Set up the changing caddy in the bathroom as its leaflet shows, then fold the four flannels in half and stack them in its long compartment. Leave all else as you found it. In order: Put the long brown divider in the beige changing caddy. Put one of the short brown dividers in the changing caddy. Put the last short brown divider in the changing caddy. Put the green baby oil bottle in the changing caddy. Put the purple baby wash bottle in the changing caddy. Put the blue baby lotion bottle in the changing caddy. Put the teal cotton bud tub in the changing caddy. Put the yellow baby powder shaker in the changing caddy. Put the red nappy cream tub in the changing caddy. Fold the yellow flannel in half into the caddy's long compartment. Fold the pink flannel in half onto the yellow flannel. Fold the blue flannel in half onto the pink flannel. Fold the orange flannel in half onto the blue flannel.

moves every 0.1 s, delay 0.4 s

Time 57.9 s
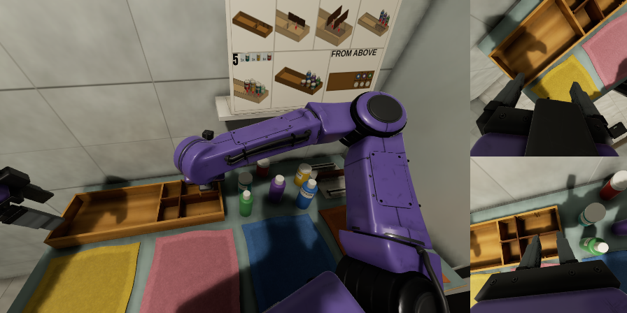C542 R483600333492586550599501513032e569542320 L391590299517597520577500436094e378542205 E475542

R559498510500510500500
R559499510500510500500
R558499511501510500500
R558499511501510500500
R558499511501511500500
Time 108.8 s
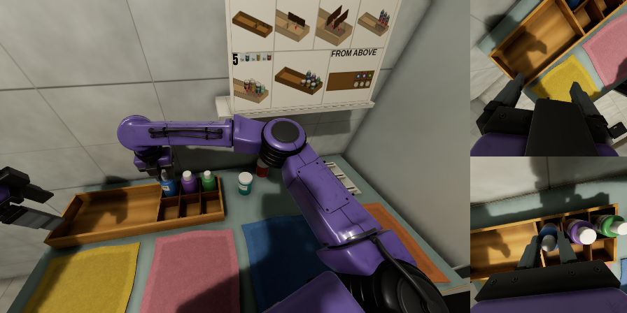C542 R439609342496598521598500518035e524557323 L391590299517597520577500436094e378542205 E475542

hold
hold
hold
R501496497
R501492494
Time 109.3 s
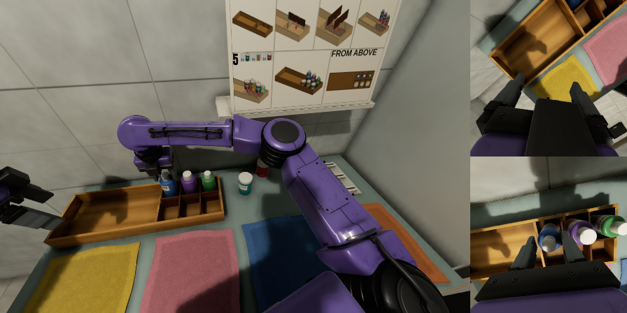C542 R439609343497598520598500518050e524557322 L391590299517597520577500436094e378542205 E475542

R502486490
R504482486500501500504
R513482485502503500500
R523486486504505500506
R534491489506508500500e530485504
R541496491507510500507
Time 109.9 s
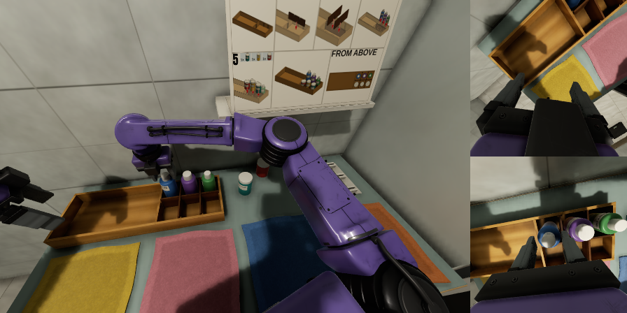C542 R439606340496598521598500518053e525554322 L391590299517597520577500436094e378542205 E475542

R546499492507512500500
R549500492508513500507
R550500492508513499500
R551501493508513499504e536485495
R550503496508512499500e536490495
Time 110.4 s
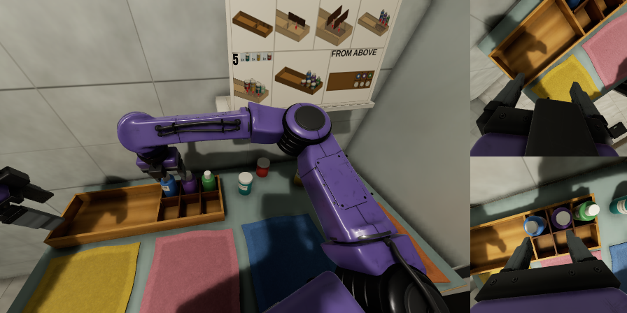C542 R453601334498596529600500507067e539546323 L391590299517597520577500436094e378542205 E475542

R550505500507511499500e536494495
R548508505505510499500e536499496
R546510509504508498500e536503497
R544513512503507498500e535508498
R543514514503506498500
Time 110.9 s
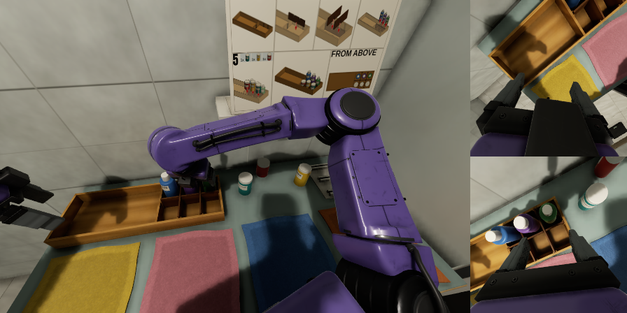C542 R476601331505591541599500487078e557540321 L391590299517597520577500436094e378542205 E475542

R540514516503506499500
R537513517503506499500
R532513519502505499500
R526513522502504499500e522518500
R517513525
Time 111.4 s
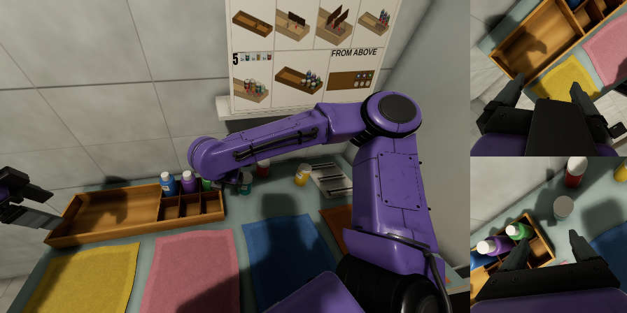C542 R496606336511588546597500475078e574543319 L391590299517597520577500436094e378542205 E475542

R509513526
R503514522
R501515516
R500517510
R501516507
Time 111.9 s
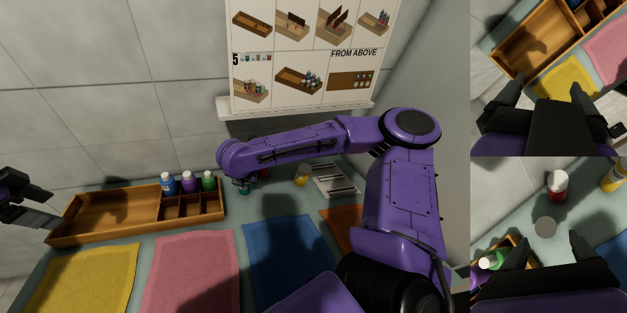C542 R509613346515587548595500469078e583551319 L391590299517597520577500436094e378542205 E475542

R500514504
R500510503
R500506501
hold
hold
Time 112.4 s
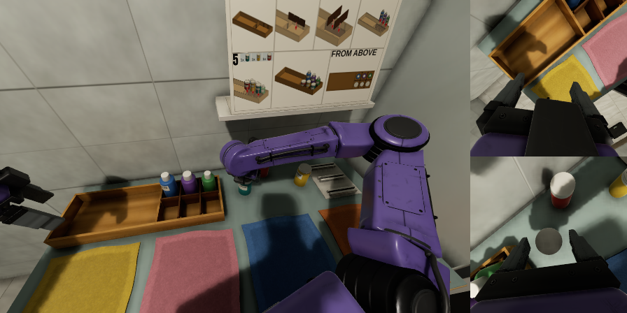C542 R509620353515587548595500469078e582554321 L391590299517597520577500436094e378542205 E475542

hold
R500500500500500500493
hold
R500500500500500500496
hold
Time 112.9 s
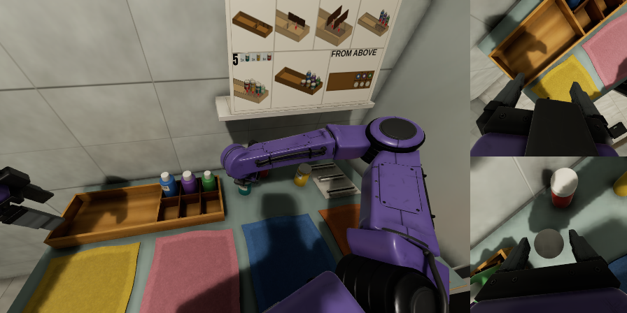C542 R509622353515587548595500469078e582555321 L391590299517597520577500436094e378542205 E475542

R500500500500500500493
hold
R500500500500500500493
hold
R500500500500500500493
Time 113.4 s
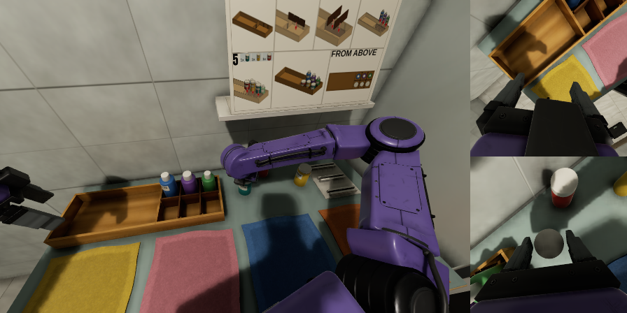C542 R509622353515587548595500469060e582555321 L391590299517597520577500436094e378542205 E475542

hold
R500500500500500500493
R500500500500500500504
hold
hold
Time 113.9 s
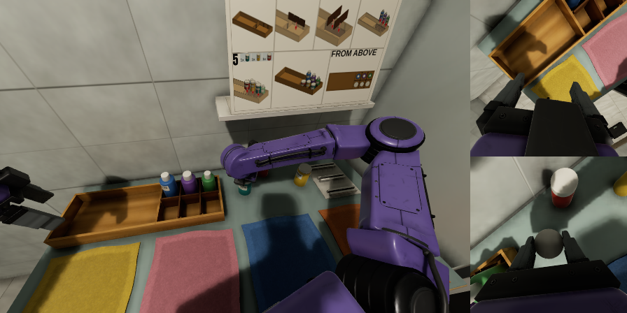C542 R509622353515587548595500469053e582555321 L391590299517597520577500436094e378542205 E475542

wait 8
R500496497
R500491495
R500485491e503496497
R500481487
R498478483
R496476480
R494475477
R492475476
R487477476500499500500
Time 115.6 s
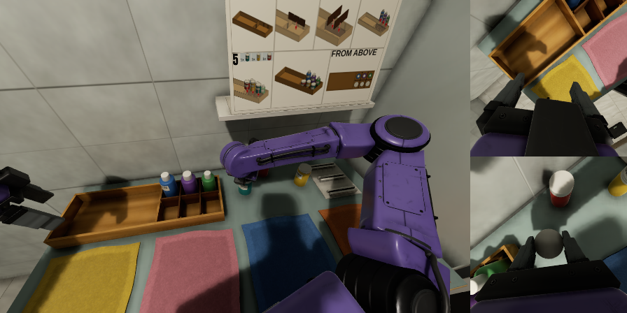C542 R509617349515587548595500469053e583552320 L391590299517597520577500436094e378542205 E475542

R481481477500497500500
R473487481499494500500e476486501
R467493485499493500500e471491505
R463498489500492500500e468495507
R462501491500491500500e468497507
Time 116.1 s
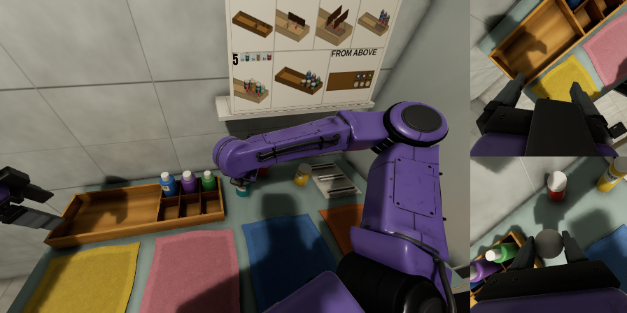C542 R505606339515586548595500470053e578542317 L391590299517597520577500436094e378542205 E475542

R462501492500490501500e468499506
R463501492500491501500e470500506
R469501494500492501500
R476502496500494500500
R487501498
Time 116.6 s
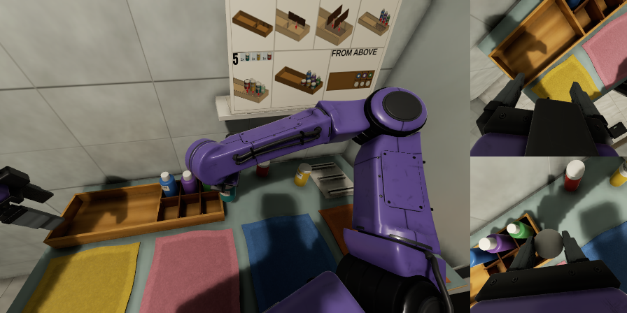C542 R489603332510587549598499482053e564539319 L391590299517597520577500436094e378542205 E475542

R495500499
hold
hold
hold
R500504500
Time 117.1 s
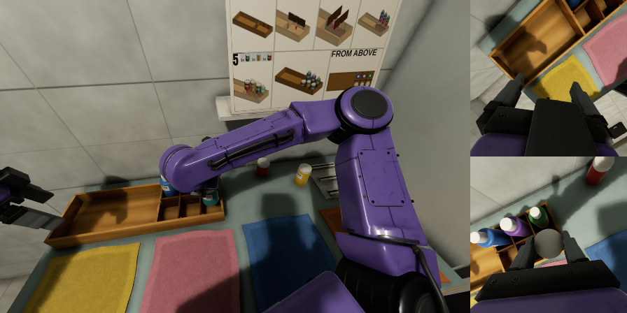C542 R478604330505587550600499491053e556540321 L391590299517597520577500436094e378542205 E475542

R500510500
R500517500
R500521500
R500522500
R500522500e497513507
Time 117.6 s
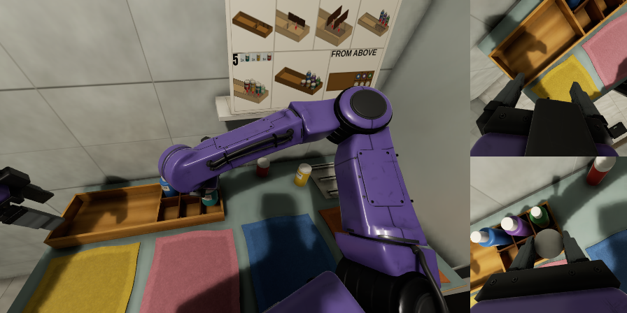C542 R478605330505587550600500491053e555540321 L391590299517597520577500436094e378542205 E475542

R500520499
R500517499
R501514500
R501511500
R500508500
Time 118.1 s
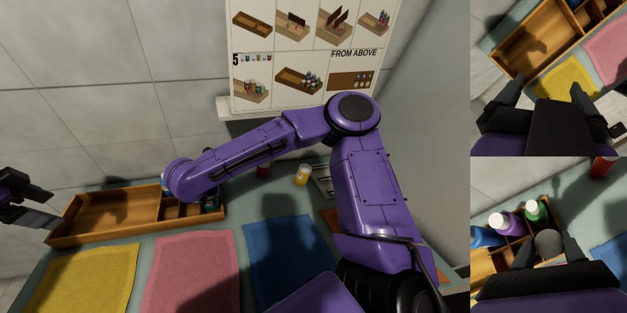C542 R478614330505587550600499491053e553545324 L391590299517597520577500436094e378542205 E475542

R500505500
hold
R500501500
hold
hold
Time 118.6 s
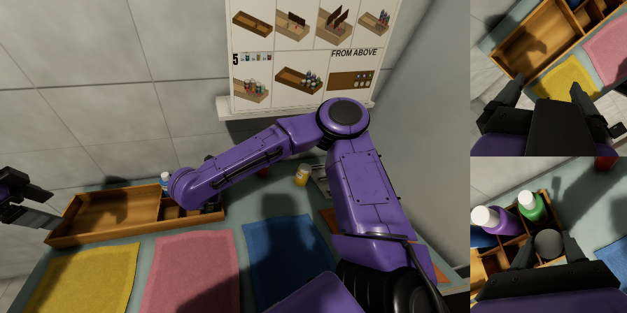C542 R478620330505587550600500491053e552547325 L391590299517597520577500436094e378542205 E475542

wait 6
R500500500
hold
R500500500500500500510
hold
R500500500500500500506
hold
R500500500500500500506
hold
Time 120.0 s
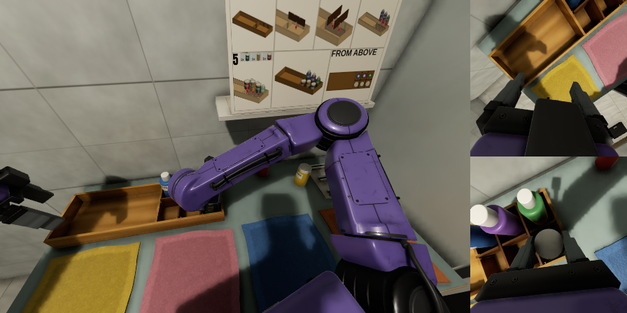C542 R478620330505587550600500491063e552547324 L391590299517597520577500436094e378542205 E475542

hold
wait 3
R500495500
R500491499
R501484499
R504481499
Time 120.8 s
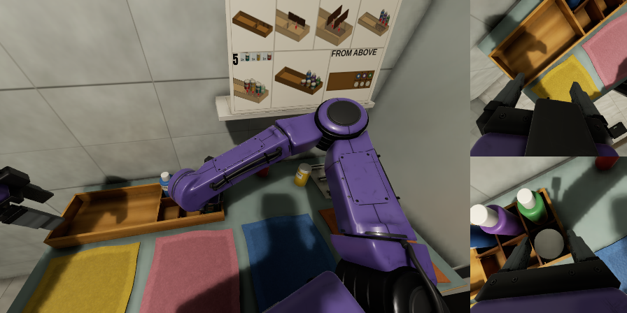C542 R478620330505587550600500491072e552547325 L391590299517597520577500436094e378542205 E475542

R513481503499500500500e520496497
R524486507498500500500e532502499
R534491511498500500500e542508499
R540495514498500501503
R544498515497500500500
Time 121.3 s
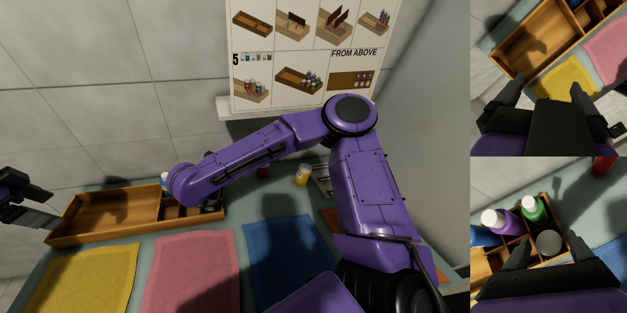C542 R479614330504587550600500491072e556543323 L391590299517597520577500436094e378542205 E475542

R546499516497500500500
R547499516
R548499516498500500500e553526483
R549499516499499499500e552530479
R550500516499499499500
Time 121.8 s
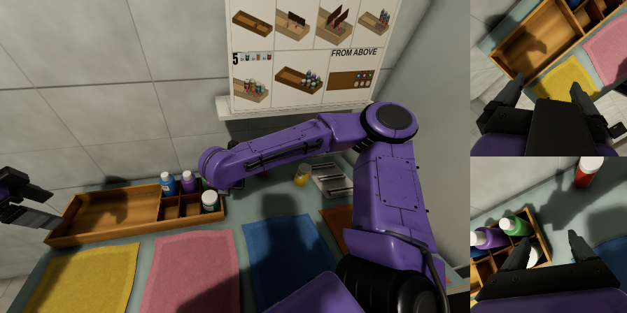C542 R497611336503589546600501492075e578549321 L391590299517597520577500436094e378542205 E475542

R550500517500498499500
R550500516
R550500516501498499500
R550500516
R550500516501498499500
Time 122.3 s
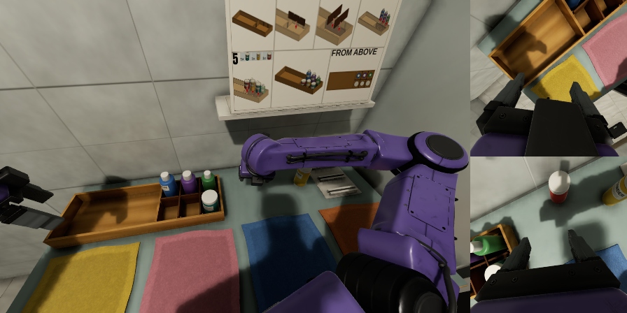C542 R520610344502590544600501494075e602562310 L391589299517597520577500436094e378542205 E475542

R548500516501498500500
R547500516501498500500
R545500515501498499500
R542501514
R539501514501499499500
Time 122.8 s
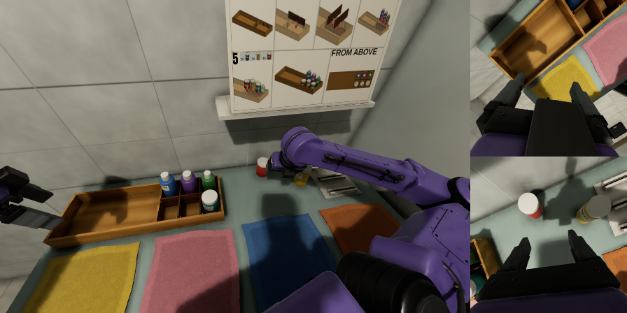C542 R543610351501589545600501497075e617579292 L391589299517597520577500436094e378542205 E475542

R534503514e504513481
R529506514501499500500e503509484
R521510513e501505491
R514513512
R506515509
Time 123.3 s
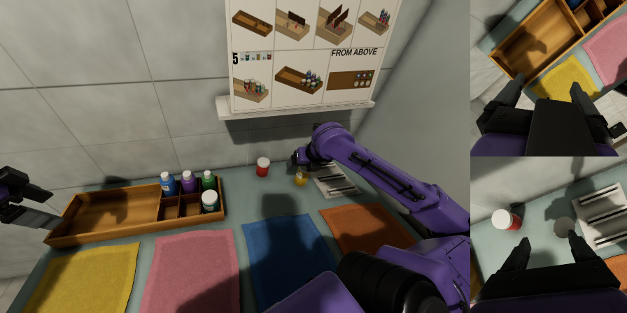C542 R562611358500589546600500500075e621590280 L391590299517597520577500436094e378542205 E475542

R502516506
R500514503
R500511502
hold
hold
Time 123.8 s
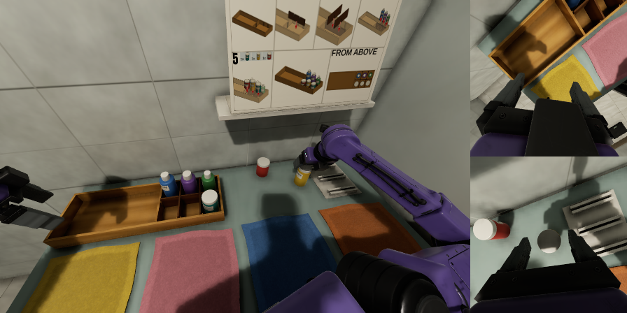C542 R569617363500588547600500501075e622592277 L391590299517597520577500436094e378542205 E475542

hold
R499500500500500500493
hold
hold
hold
hold
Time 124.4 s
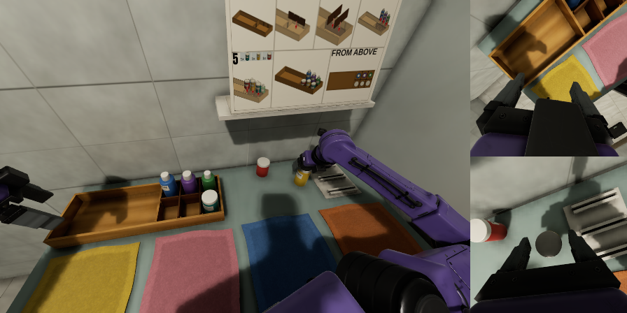C542 R569620364500588547600500501075e622592277 L391590299517597520577500436094e378542205 E475542

R500500500500500500495
hold
hold
R500500500500500500493
hold
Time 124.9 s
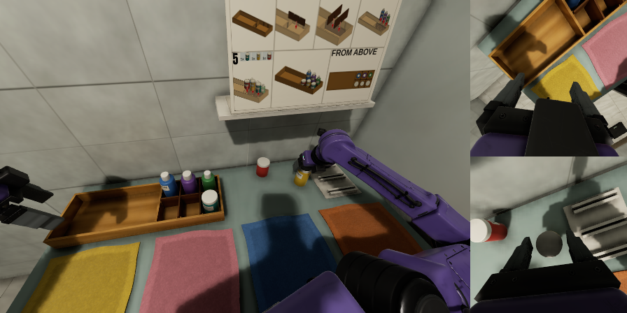C542 R568620364500588547600500501063e622592277 L391590299517597520577500436094e378542205 E475542

R500500500500500500493
hold
R500500500500500500493
hold
R500500500500500500493
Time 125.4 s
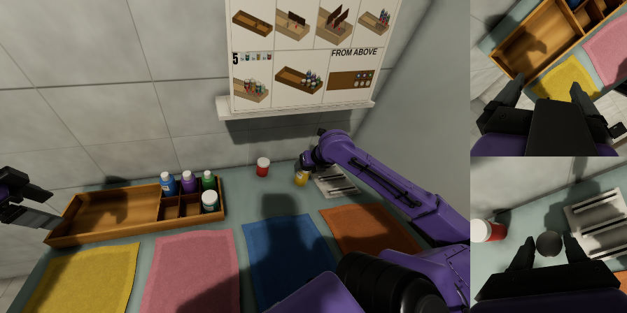C542 R568620364500588547600500501050e622592277 L391590299517597520577500436094e378542205 E475542

R500500500500500500504
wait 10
R499496497
R496492494
R493486490
R489483487500501500500
R482482484500503500500
R475484483500506500500
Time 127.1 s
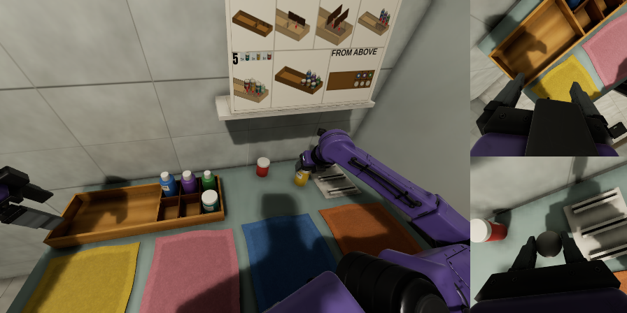C542 R568619363500588547600500501049e622592277 L391590299517597520577500436094e378542205 E475542

R469487482500508500500
R464489481500510500500
R460490480500511500500
R458490479500512500500
R457491478499513500500
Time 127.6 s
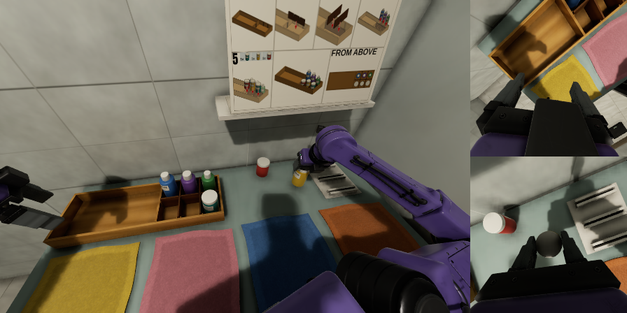C542 R560612357502588547600500495049e621588282 L391589299517597520577500436094e378542205 E475542

R455490478499514500500
R455489479500513500500
R454487480500512500500
R454485481500510501500
R454483482500508501500
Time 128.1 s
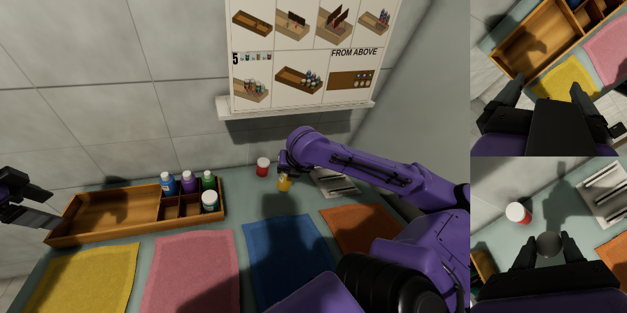C542 R542608347511588546597500477049e613572300 L391590299517597520577500436094e378542205 E475542

R455481484500507501500
R455480485500506501500
R454480487500505501500
R454482488500504501500
R453486489500504501500e450475504
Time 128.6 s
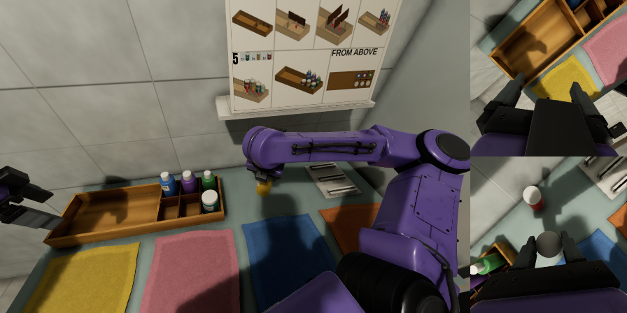C542 R520601338519588543592499461049e591551314 L391590299517597520577500436094e378542205 E475542

R453489490500504501500e450481503
R453493492500503501500e450486502
R453496493500503501500e451489499
R454498494500503501500e452493498
R454499495500503501500
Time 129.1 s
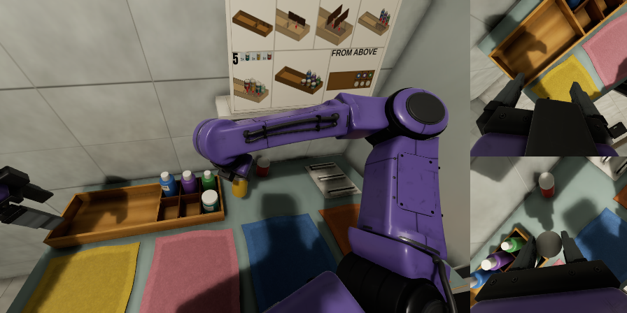C542 R499593332522588542588499453049e567536317 L391590299517597520577500436094e378542205 E475542

R456499495500502501500
R458501496500502501500
R461503496500502501500
R465506497500502501500e466507495
R476513498e476511500
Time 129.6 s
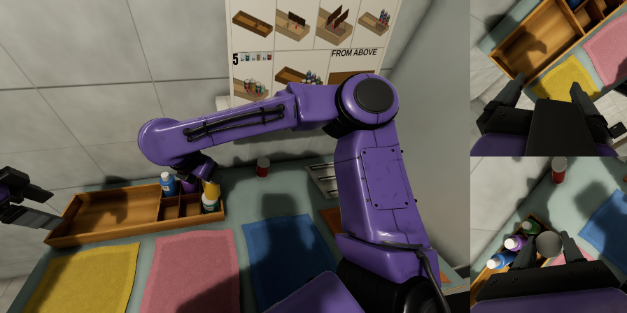C542 R477592328525588540586499449049e544533315 L391590299517597520577500436094e378542205 E475542

R487519500500501501500e486513505
R496519502
R500515502
R501509500
hold
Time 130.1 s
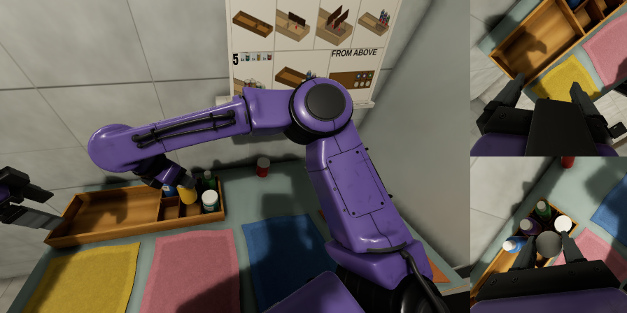C542 R462596326526588540584499446049e530536313 L391590299517597520577500436094e378542205 E475542

hold
hold
R500504500
R500510500
R500517500
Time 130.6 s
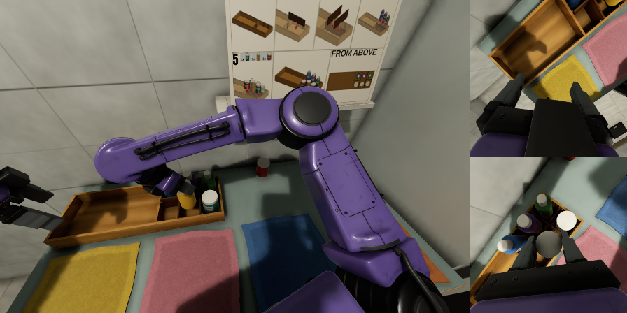C542 R461601326526588539584500446049e529538315 L391590299517597520577500436094e378542205 E475542

R500521500
R500523500
R500522500e497512506
R500520500e498512506
R500518500e498511505
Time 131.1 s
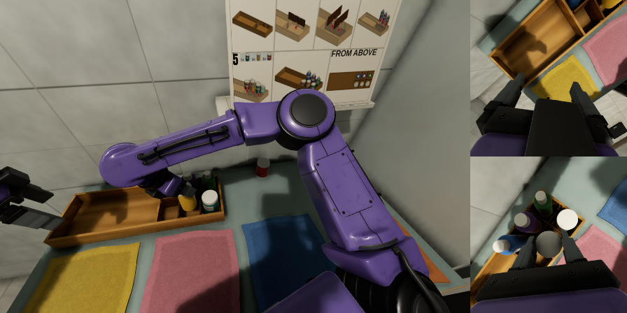C542 R461607326526588539584500446049e528540316 L391590299517597520577500436094e378542205 E475542

R501515500e498508504
R501511500
R500508500
R500505500
R500503500
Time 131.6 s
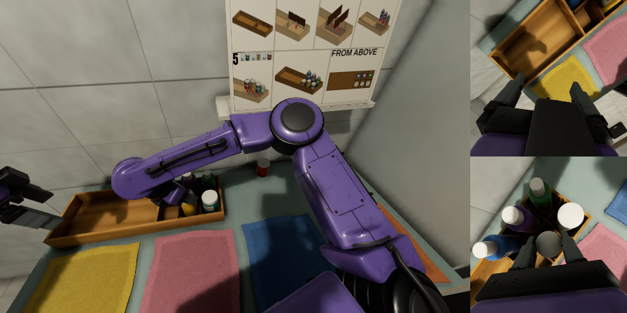C542 R461616326526588539584500446049e527545318 L391590299517597520577500436094e378542205 E475542

hold
hold
hold
hold
hold
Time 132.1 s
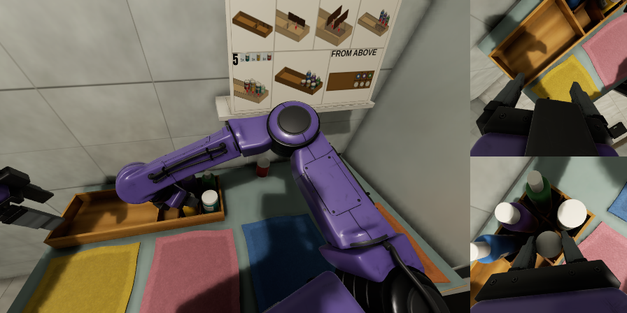C542 R461618327525588539584500446049e526546319 L391590299517597520577500436094e378542205 E475542

hold
R500500500
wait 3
R500500500500500500510
R500500500500500500505
hold
hold
R501500500500500500506
hold
hold
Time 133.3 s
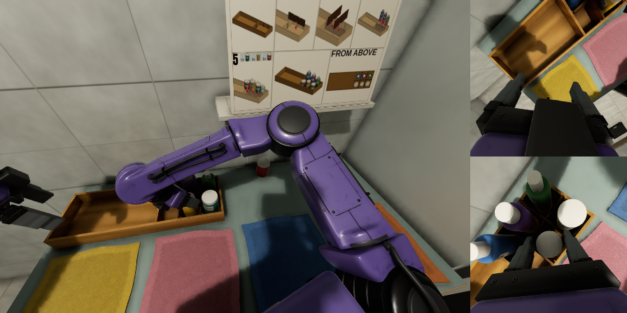C542 R461618326526588539584500446054e526546318 L391590299517597520577500436094e378542205 E475542

hold
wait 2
R500496499
R500492499
R499487498
R501484498500500500503
